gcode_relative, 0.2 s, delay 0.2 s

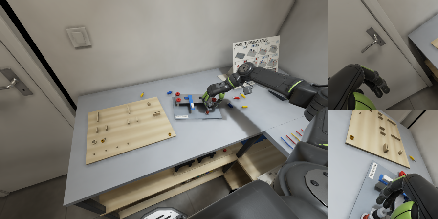R 470 -461 85, 2 1 -100, 49 87 2, 27, tips 15 26 125, 24 67 125, 7 68 125, -10 41 61, -22 40 55. L 427 416 342, 0 -1 -100, -100 -1 0, 33, tips 15 -23 124, 24 -70 125, 6 -71 125, -10 -40 66, -21 -39 60. Base. Head -23 46. Camera 96 -32 573, 64 -27 -72, -39 -92 0

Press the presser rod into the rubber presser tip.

T1 G91 G1 X2.4 Y3.4 Z18.7 A-0.4 B0.2 C0.0 S26.1
T1 M100 (thumb) -0.1 1.7 -0.1
T1 M100 (ring) 0.1 -0.1 1.5
T2 G91 G1 X0.0 Y0.0 Z0.0 A0.0 B0.0 C0.0 S33.3
